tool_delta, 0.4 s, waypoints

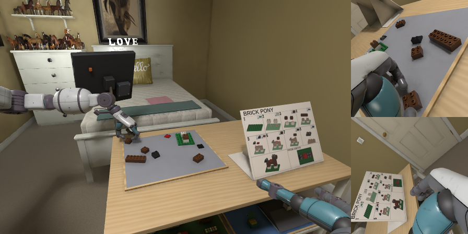R 250 289 273, -15 24 96, 95 31 7, 119, tips 21 -14 152, 30 130 154, 6 130 155. L -270 512 865, 0 100 0, -97 0 23, 24, tips 24 -28 133, 25 -89 134, 9 -54 93. Base. Camera 541, 0 40 92, 100 0 0

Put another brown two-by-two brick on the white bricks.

R500500500t500500500m500500500 L500500516500500500498t500499501i500502500m500500500 B500500500
